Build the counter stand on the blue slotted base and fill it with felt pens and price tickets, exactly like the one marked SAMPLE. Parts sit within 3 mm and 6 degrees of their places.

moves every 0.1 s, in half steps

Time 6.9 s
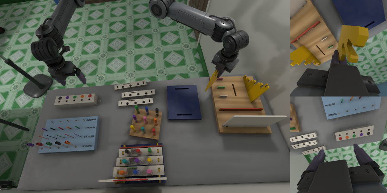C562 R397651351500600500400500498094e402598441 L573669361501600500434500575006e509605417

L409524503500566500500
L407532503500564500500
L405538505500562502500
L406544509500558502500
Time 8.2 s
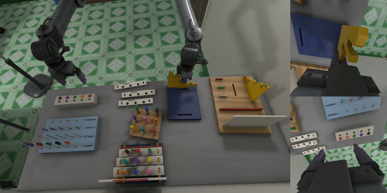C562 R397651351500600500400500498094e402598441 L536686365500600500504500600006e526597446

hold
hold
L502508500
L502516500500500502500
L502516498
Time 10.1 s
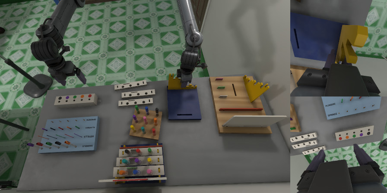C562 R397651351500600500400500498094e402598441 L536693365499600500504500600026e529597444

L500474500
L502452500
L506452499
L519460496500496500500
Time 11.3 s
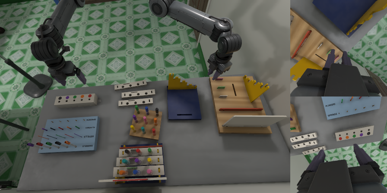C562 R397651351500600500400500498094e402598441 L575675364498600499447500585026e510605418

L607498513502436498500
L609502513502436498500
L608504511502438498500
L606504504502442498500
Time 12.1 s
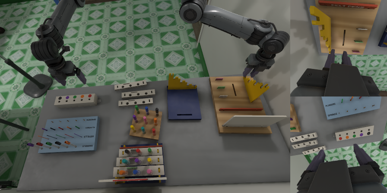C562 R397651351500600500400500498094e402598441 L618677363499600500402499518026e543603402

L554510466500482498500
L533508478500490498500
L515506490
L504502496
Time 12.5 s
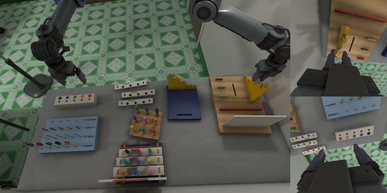C562 R397651351500600500400500498094e402598441 L629679357500600501400500505026e553599398

hold
hold
hold
L500518500
L498536500498500500500
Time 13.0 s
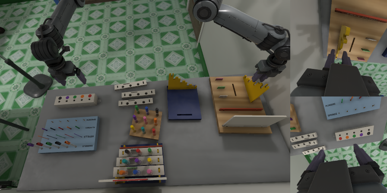C562 R397651351500600500400500498094e402598441 L629681357500600501400500506026e553598397

L498542500
L500540500
L502534500500500500500
L500528500500500500474
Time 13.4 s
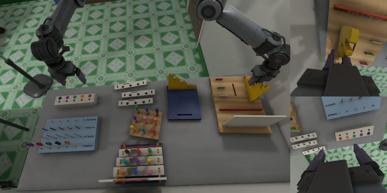C562 R397651351500600500400500498094e402598441 L629690357500600500400500506026e557597396

L500516500
hold
hold
hold
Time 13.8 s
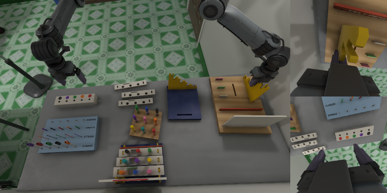C562 R397651351500600500400500498094e402598441 L629692357500600500400500506006e558596395

hold
L500496500
L500482500
L500466500
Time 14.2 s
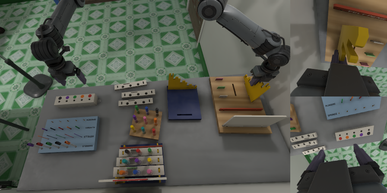C562 R397651351500600500400500498094e402598441 L628689357500600500400500506006e557596396

L496460498
L489460495502502500500
L463462488502510500500
L436464476500520502500
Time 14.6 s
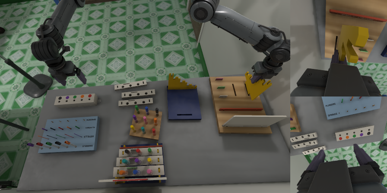C562 R397651351500600500400500498094e402598441 L623680355500600500401500511006e550600398

L417466470500530502500
L411468467500538500500
L407472467500544502500
L405476467500548502500
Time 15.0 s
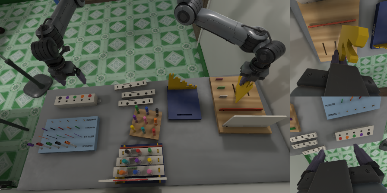C562 R397651351500600500400500498094e402598441 L603673348500600500409500540006e536604402

L405484465500554502500
L403496465500558502500
L403508467498558502500
L405518467498558502500
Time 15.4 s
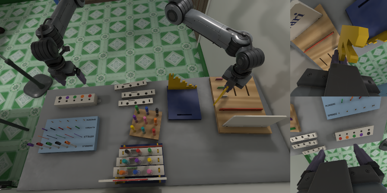C562 R397651351500600500400500498094e402598441 L581673340500600500435500576006e526606406

L407524467500558502500
L407524465500558500500
L407524465498554500500
L407526465498550500500e509500509
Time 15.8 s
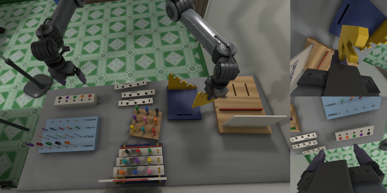C562 R397651351500600500400500498094e402598441 L560679333500600500473500596006e527606411

L410526463500546500500e512500499
L410524463500540500500
L415522468500530502500
L427520473500522502500
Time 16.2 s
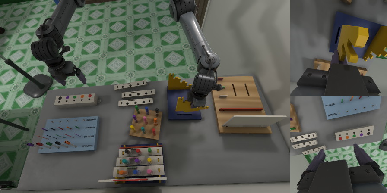C562 R397651351500600500400500498094e402598441 L541684325500600501500499600006e530605409

L446518478
L467514486500504500500
L485506494
hold
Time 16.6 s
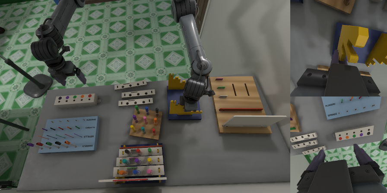C562 R397651351500600500400500498094e402598441 L535687323500600500504500600006e531605407

hold
hold
L500500500
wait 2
L502508500500498500500
L502514500
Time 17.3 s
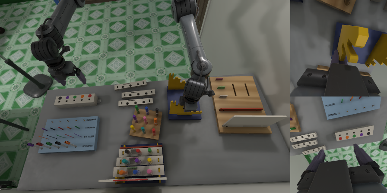C562 R397651351500600500400500498094e402598441 L535688323500600501503499600006e531605406

L502516500498500502500
L500516500
L498520500
L500522500
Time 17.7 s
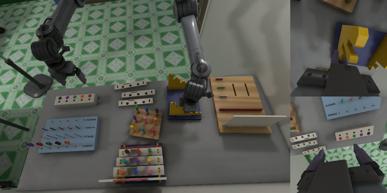C562 R397651351500600500400500498094e402598441 L535692323499600500503500600006e533605406

L500512500
L500504500
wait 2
L500504500500500500520
hold
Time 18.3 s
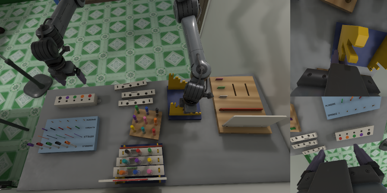C562 R397651351500600500400500498094e402598441 L535693323499600500503500600006e533605405

hold
hold
hold
hold
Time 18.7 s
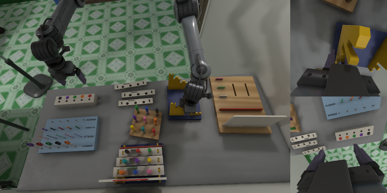C562 R397651351500600500400500498094e402598441 L535693323499600500503500600026e533605405

L500484500
L500458500
L504440500500492500500
L512434501500482502500
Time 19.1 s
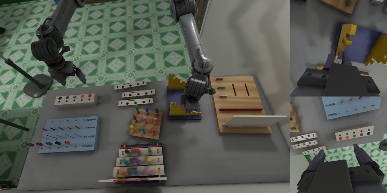C562 R397651351500600500400500498094e402598441 L536683323499600499499501600026e530605407

L528434503502466502500
L544438503502448504500
L552448502502438504500
L554460502502436504500
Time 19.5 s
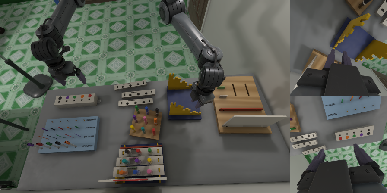C562 R397651351500600500400500498094e402598441 L545670323496600499460499592026e519606407

L554470500500436502500
L554480500500436502500
L554490500498436502500
L553498498498436502500
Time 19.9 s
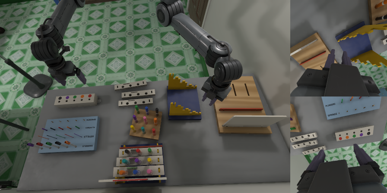C562 R397651351500600500400500498094e402598441 L557667323495600496421499561026e516606404

L550502500498436500500
L550506500496436500500
L550510500494436499500
L550510500494436497500
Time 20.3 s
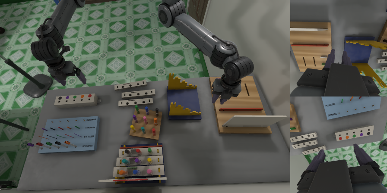C562 R397651351500600500400500498094e402598441 L569668323498600491401500515026e518606402

L550512500496438498500
L548514500494438497500
L549516498494436497500
L546520499495436495500
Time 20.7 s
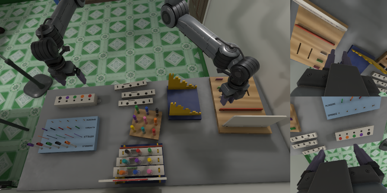C562 R397651351500600500400500498094e402598441 L580672323505599488406501467026e521606401

L549524498495438495500
L547528497495438495500e509496475
L545530495493436495500
L544534499495436493500
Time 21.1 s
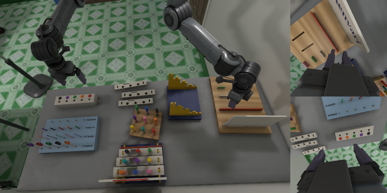C562 R397651351500600500400500498094e402598441 L590678322515598488433501426026e523605396

L546540503497438494500
L550544504495438493500
L550548506495438493500
L551550510496444496500
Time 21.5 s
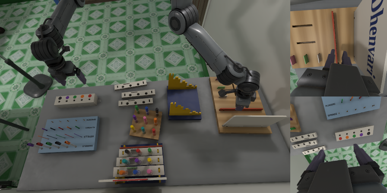C562 R397651351500600500400500498094e402598441 L601689324523597494475500403026e528602386

L545546511498456496500
L533534508500470498500
L517520506500484498500
L508508503
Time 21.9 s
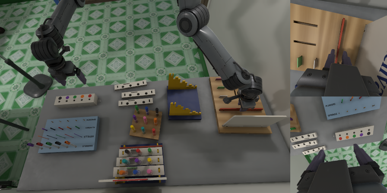C562 R397651351500600500400500498094e402598441 L607695326526597499495500400026e535599377

hold
hold
hold
hold
L506518501
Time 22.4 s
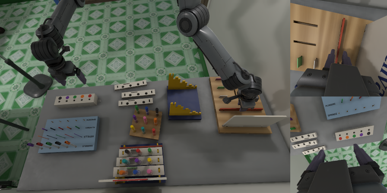C562 R397651351500600500400500498094e402598441 L607696326526597499494500400026e535599377

L510534499500500502500
L512534499
L508528499498500500474
L502516500
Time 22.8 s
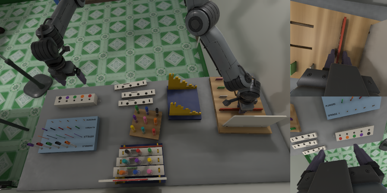C562 R397651351500600500400500498094e402598441 L609703326525597498494500400026e542595373

L500504500
hold
hold
hold
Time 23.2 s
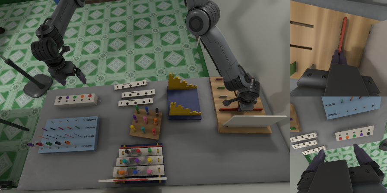C562 R397651351500600500400500498094e402598441 L609703326526597498494500400005e543595373

L500498500
L500482500
L498462500500502500500
L489450505500510498500
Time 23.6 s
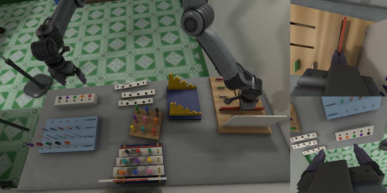C562 R397651351500600500400500498094e402598441 L609697326526597497493499400005e539597375

L477444511500520498500
L454440519498538496500
L435440523497554494500
L424458529499562494500
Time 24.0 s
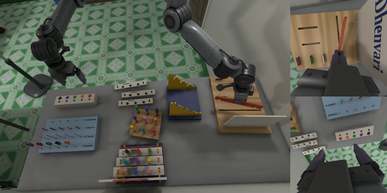C562 R397651351500600500400500498094e402598441 L598684330527596488461499408005e523604392

L424476529499564494500
L426486528498566496500
L426490528500566496500
L425492523502566498500
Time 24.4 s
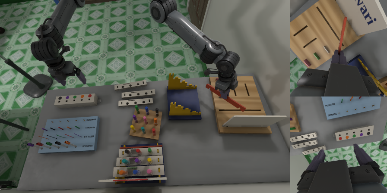C562 R397651351500600500400500498094e402598441 L581681336521595476422501438005e510605410

L421494519504566500500e475494558
L417506519506564503500e492494555
L415522522507562505500
L417536519505556505500
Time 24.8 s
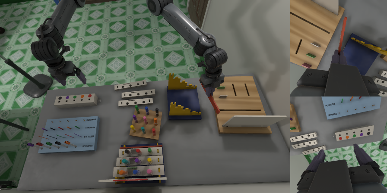C562 R397651351500600500400500498094e402598441 L563684341506596473402502482005e506604422

L424546515504548504500
L448542514502532502500
L473530509500518502500
L488516503
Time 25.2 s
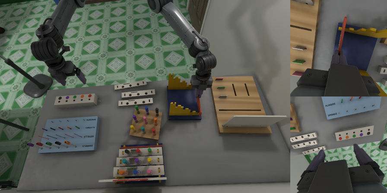C562 R397651351500600500400500498094e402598441 L553692343499597474400500504005e507603426

hold
hold
hold
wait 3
L502506500502500500500
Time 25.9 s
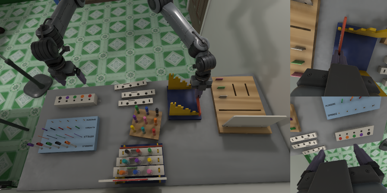C562 R397651351500600500400500498094e402598441 L553692343499597474400500503005e507603426

L502512500
L502514500
L500516500
L500522500
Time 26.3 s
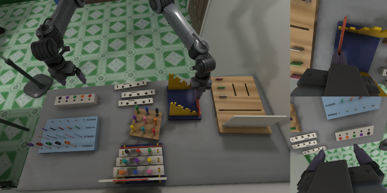C562 R397651351500600500400500498094e402598441 L553696343499597475400500503005e508604425

L500526500500502500500
L500526502
L500522500
L500514500
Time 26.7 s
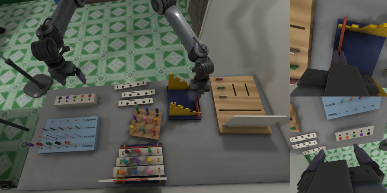C562 R397651351500600500400500498094e402598441 L553701343499597475400500504005e511604423

hold
hold
L500502500500500500519
hold
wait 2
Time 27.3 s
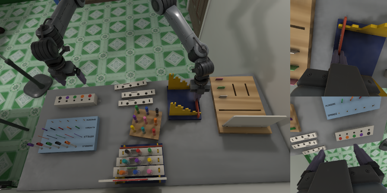C562 R397651351500600500400500498094e402598441 L553701343499597475400500504013e511604423

hold
hold
L500486504
L499462508
